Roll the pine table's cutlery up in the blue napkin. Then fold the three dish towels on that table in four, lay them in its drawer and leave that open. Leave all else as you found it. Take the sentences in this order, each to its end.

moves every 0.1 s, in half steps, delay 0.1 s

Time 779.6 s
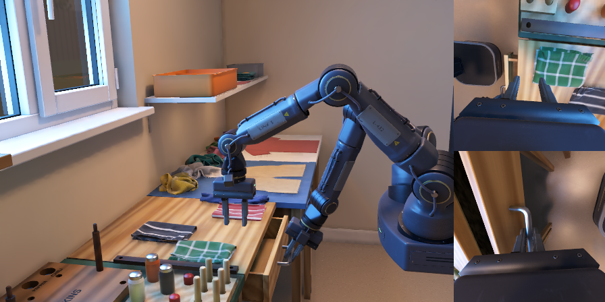C514 R544675587455588512586547479012e594550563 L500626545500600500403500525040e566529525

R540504488495502489500
R539504490495500491500
R537504490495500491500
R539504490495502489500
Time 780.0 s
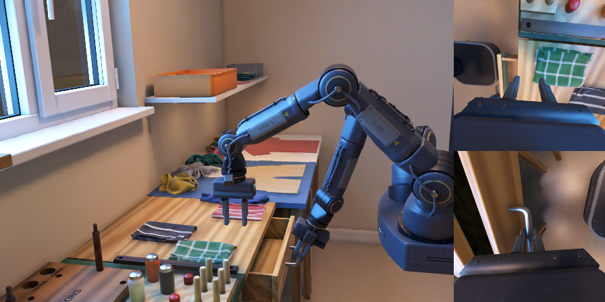C514 R550676586459591511588542478012e595548564 L500626545500600500403500525040e566529525

R539504490495502489500
R539504490495502489500
R540504488495502489500
R539504490495502489500
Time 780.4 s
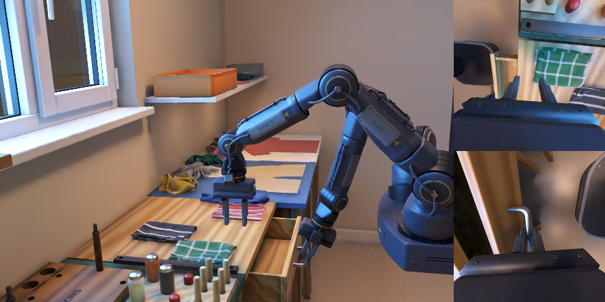C514 R556676584465593509590537477012e596546565 L500626545500600500403500525040e566529525

R539504490495502489500
R537504490495502489500
R539504490495502489500
R540504488495502487500
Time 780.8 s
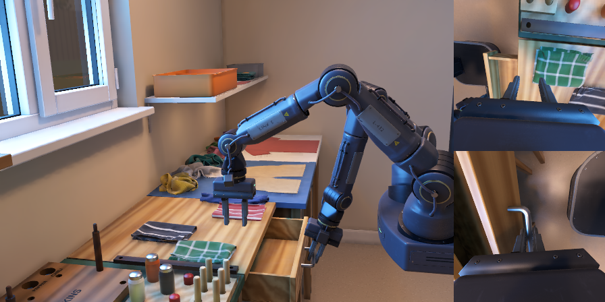C514 R563676582470595508592531477012e596543567 L500626545500600500403500525040e566529525

R537504490495502487500
R533504492495502489500
R527504493
R519504494
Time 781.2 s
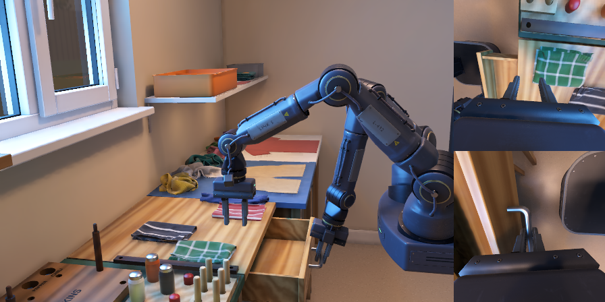C514 R568676581476597506594525477012e596542569 L500626545500600500403500525040e566529525

hold
R510504497498502496500
hold
hold
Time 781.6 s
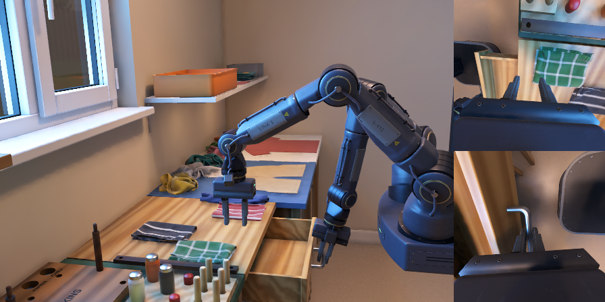C514 R569676581477597506594524476012e596542569 L500626545500600500403500525040e566529525

hold
R515504496496502496500
R519504494497502494500
R523504494497502494500
R523504492497502494500
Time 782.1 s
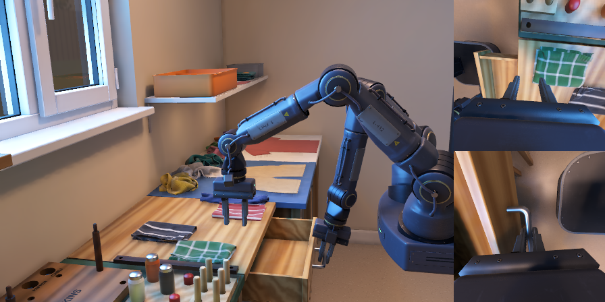C514 R570676581478597506594523476012e596541569 L500626545500600500403500525040e566529525

R523504494495502491500
R521504494495502491500
R521506494497502494500
R523506492497502494500
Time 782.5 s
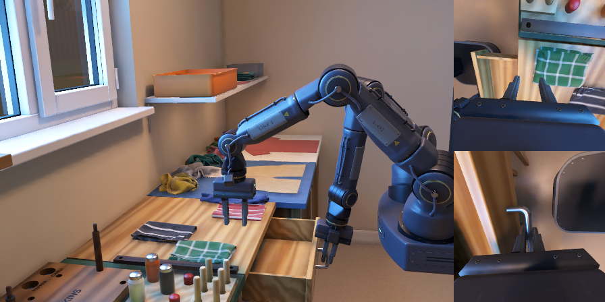C514 R573676580482598505595519476012e595541571 L500626545500600500403500525040e566529525

R523506492497502494500
R521506494497502494500
R523506494497502494500
R523506494497502494500
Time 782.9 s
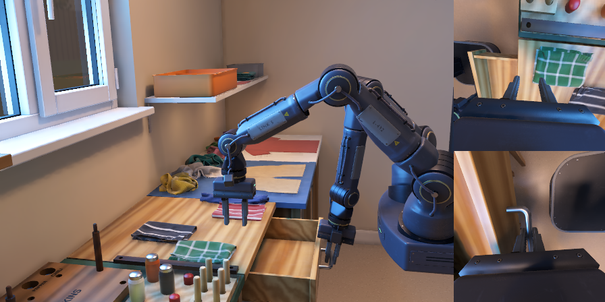C514 R575676579484599504596516476012e595540572 L500626545500600500403500525040e566529525

R523506494497502492500
R521506494
R521506494497502494500
R523506494497502494500
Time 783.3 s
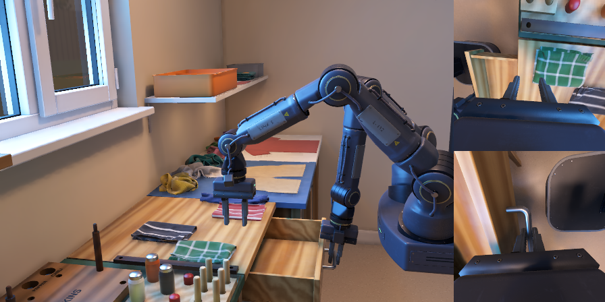C514 R578676578488599503596513476012e594540574 L500626545500600500403500525040e566529525

R523506494497502494500
R523506494497502494500
R523506494497502494500
R523506494
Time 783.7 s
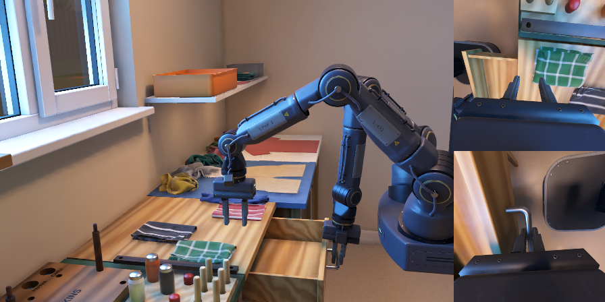C514 R581676578490600502597510476012e594539575 L500626545500600500403500525040e566529525

R523506494497504494500
R523506494
R521506494499502494500
R521506494499502494500
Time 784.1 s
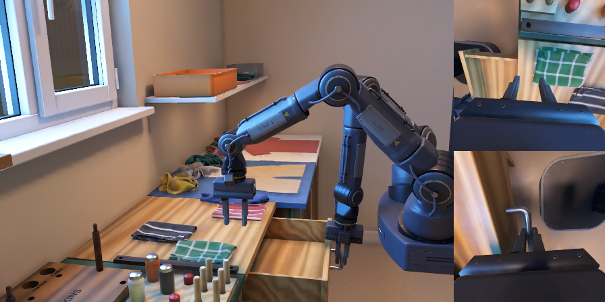C514 R583676577493600501597508476012e594539575 L500626545500600500403500525040e566529525

R521504494497502494500
R521504494
R523504494496502496500
R523504494
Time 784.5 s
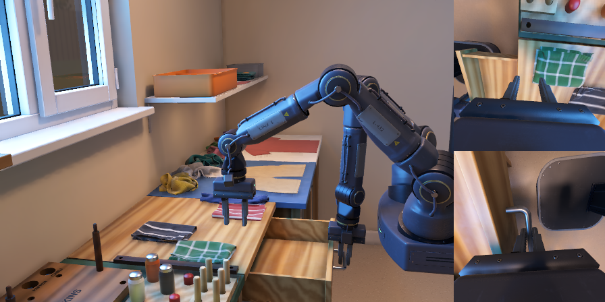C514 R586676576495600501597505476012e594539575 L500626545500600500403500525040e566529525

R521504494499504494500
R521504494
R521504494496502496500
R523504494496502496500
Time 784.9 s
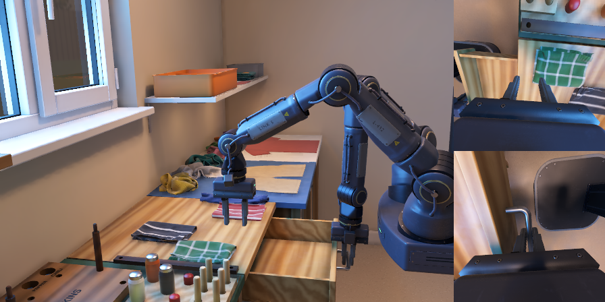C514 R588676576497600501597503476012e594539575 L500626545500600500403500525040e566529525

R521504494
R521504494498502496500
R521504494
R521504494499502494500
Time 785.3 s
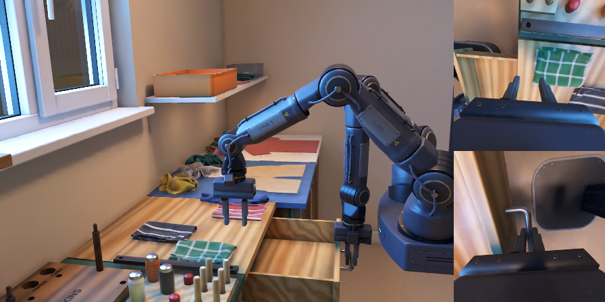C514 R591676575499600500597501476012e594539575 L500626545500600500403500525040e566529525

R521504494
R517504496
hold
R510504497
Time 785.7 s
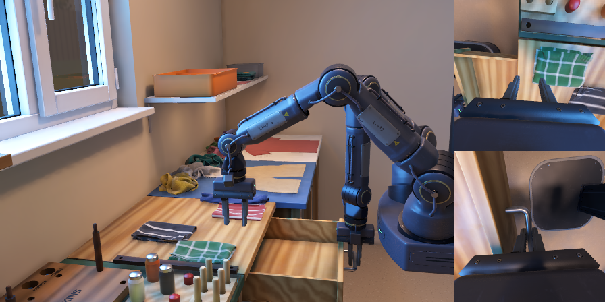C514 R593676575500600500597500476012e594539575 L500626545500600500403500525040e566529525

hold
R502500500500500500500
hold
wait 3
R504500498498502500510
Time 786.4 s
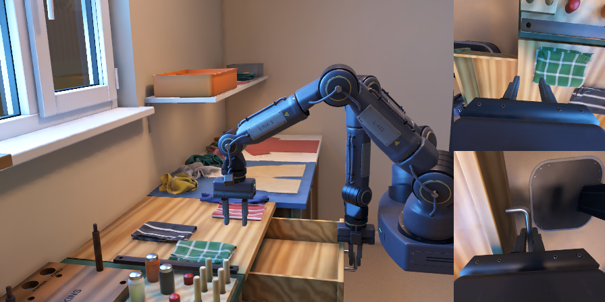C514 R593676575500600500597500476012e594539575 L500626545500600500403500525040e566529525

R508502497498504498509
hold
hold
hold
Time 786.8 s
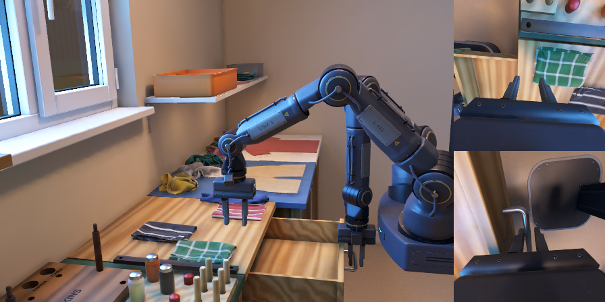C514 R594676574501600499597499475021e593539575 L500626545500600500403500525040e566529525

hold
hold
R502484500 L502502500
R502468502500500502500 L502506500
R500450504 L500512502
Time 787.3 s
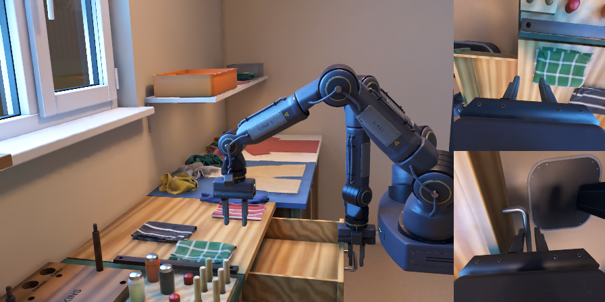C514 R594674574501600499597499474021e596536577 L500626545500600500403500525040e566529525

R498440504502500502500 L498516502
R493434505 L498520502
R491434511500498500503 L496520502
R484436518 L496522502500498502500
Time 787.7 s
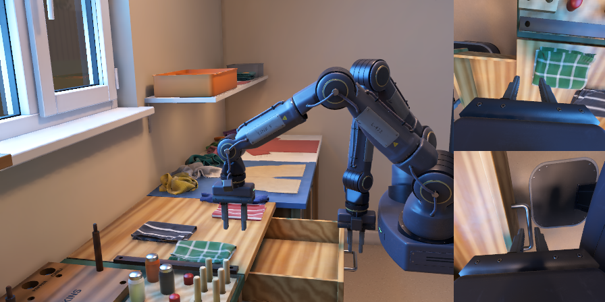C514 R593661575500600500597500475021e605523584 L499630545500600500403500525040e564532526

R477442524500500500504 L494524501500498502497
R473450529 L494522501500500502500
R466456535 L494518501
R459462540 L496516502500500502500
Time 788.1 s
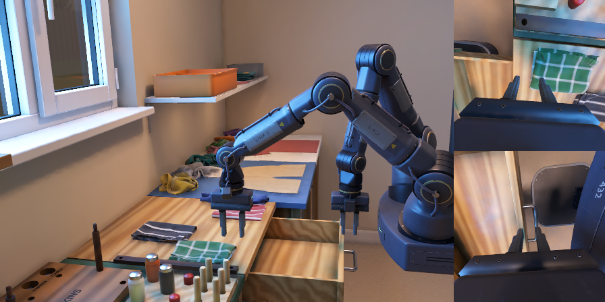C514 R587649581500600499597500475025e611516596 L497635545499600500403499524039e561535527

R457472542502500500503 L496512502502500504500
R455476541502500502500 L498510500
R455480543 L498508500
R453482543 L500508502
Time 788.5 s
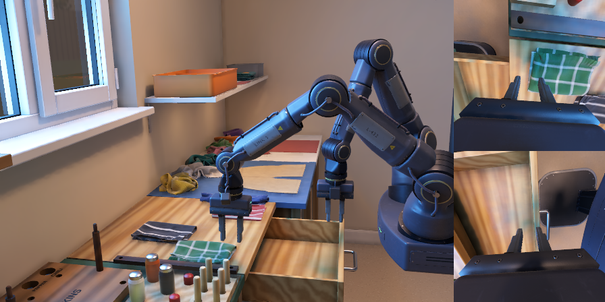C514 R577642590499600500597501475028e611514605 L496639545497600501403497525037e560536527

R451484545500500502500e491502525 L500508502
R453486543502500504500e490504521 L500506502
R451488541502500504504e485506525 L498504500
R451490543e481510524 L498504500500500502500
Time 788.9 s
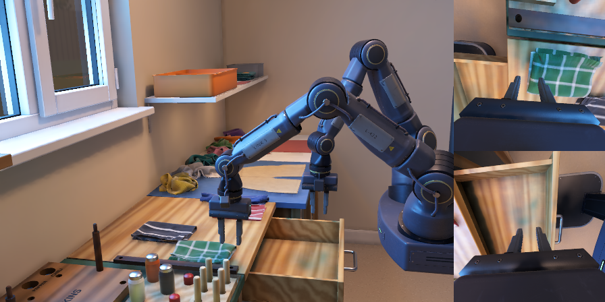C514 R566639600498600500597502475028e608515611 L496640545497600501403497525037e559537527

R451494541500500502505 L498506502
R447496542 L498506502
R447498541 L498506500
R445500540502500502500 L498506500
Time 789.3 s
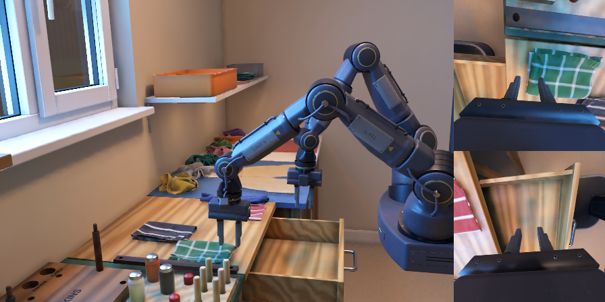C514 R555638609497600500597503475033e604518616 L495642546497600501403497525037e559538528

R448502539 L500506500
R446502538 L500506500500500502500
R446504538500502502503 L500506500
R446508536 L498506502
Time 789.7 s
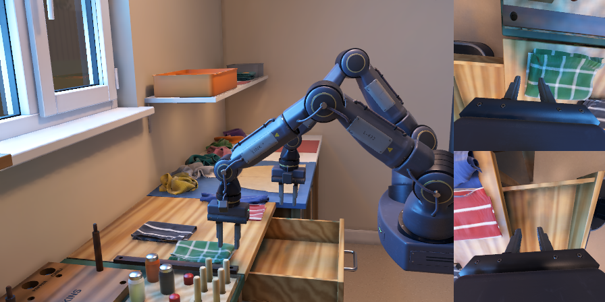C514 R542639617496600501597504475033e597523620 L494644546496600501403496525037e558539528

R446510534 L498504500502500502500
R446510534 L498504500
R448512533 L500504500
R457512525 L500504502
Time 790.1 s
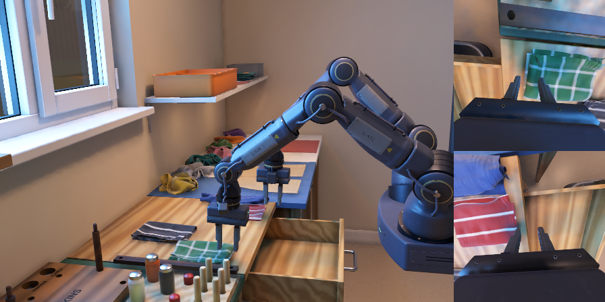C514 R530641625496600501597504474036e590530624 L493645546495600501403495525037e557540528

R470508519502500502500 L500502500
R485502508
hold
R502498500
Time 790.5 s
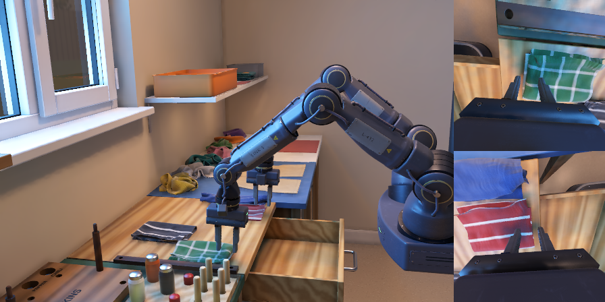C514 R525643629495600501597505474036e587533625 L493646546495600501403495525037e557540528

hold
hold
L502502500
L500508500
L500514502
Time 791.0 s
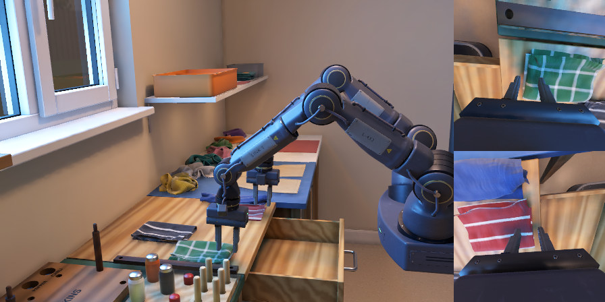C514 R525643629495600502597505474036e588533625 L493646546495600501403495525037e557541528

L500518502
L500514502
L500510500
L500504500
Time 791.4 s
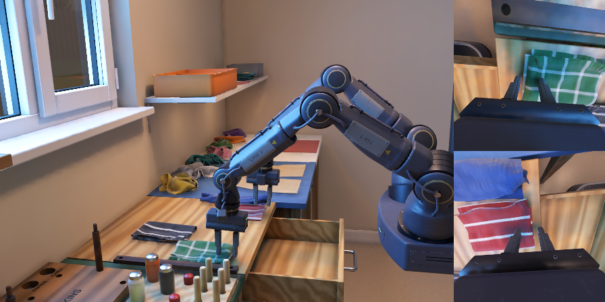C514 R525643629495600502597505474036e588533625 L493650546495600501403495525037e555543528

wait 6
L502498498
hold
hold
hold
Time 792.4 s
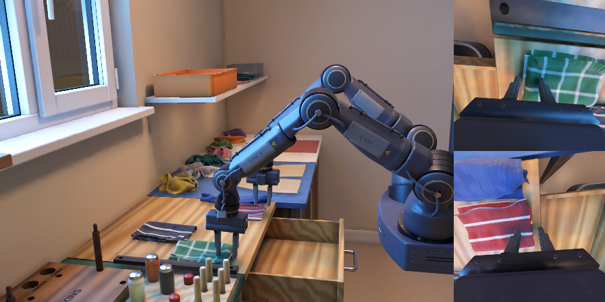C514 R525643629495600502597505474036e588533625 L493650546495600501403495525037e555543528

L502500500
L502504500
L502506500
L502508500
L500508500500500502496
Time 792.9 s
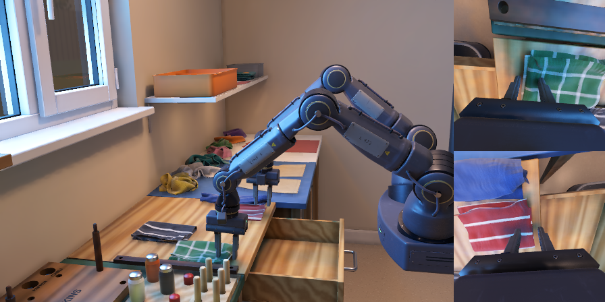C514 R525643629495600502597505474036e588533625 L493651546495600501403495525037e555544529

L500508500
L498508500500500500493
L500508500
L502508500500500498494
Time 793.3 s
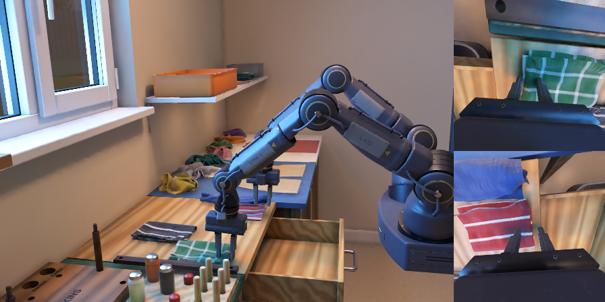C514 R525643629495600502597505474036e587533625 L492651546494600502403493525030e555544529

L500508500
L500508500498500498497
L500508500
L500508500500500498496
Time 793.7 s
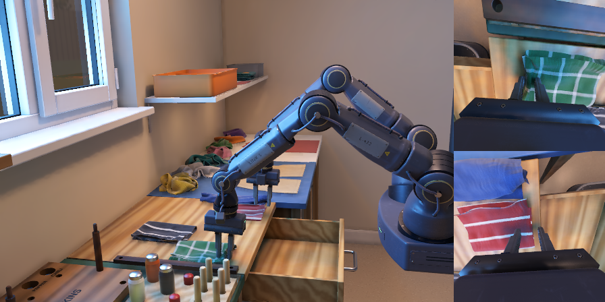C514 R525643629495600502597505474036e587533625 L491651546494600501403494524022e554545529

hold
L500508500
hold
hold
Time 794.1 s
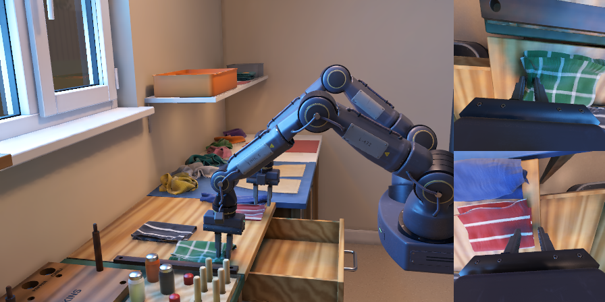C514 R525643629495600502597505474036e587533625 L490651547494600502403494524018e554545529

hold
L502508498498500500495
hold
L500506498500500498500
L500508498500500498490
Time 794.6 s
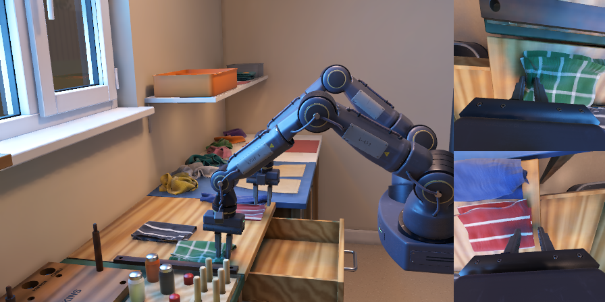C514 R525643629495600501597505474036e587533625 L490651547494600501403494525016e554546529

L500508500500500500494
hold
L502508500500500500495
L500506500500500498495
L498508500500500498495
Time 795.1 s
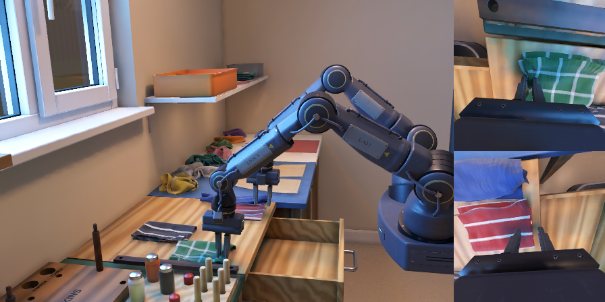C514 R525643629495600502597505474036e587533625 L490651547494600501403494525011e554546529

L500508500500500500495
hold
hold
hold
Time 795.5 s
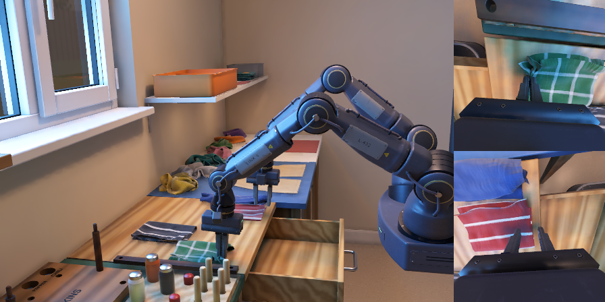C514 R525643629495600502597505474036e587533625 L489651547494600501403494525003e554546529

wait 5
L508504499500500498500
L514500498498500496500
L523494496498500496500
L528488497499500494500
L528486499499500494500
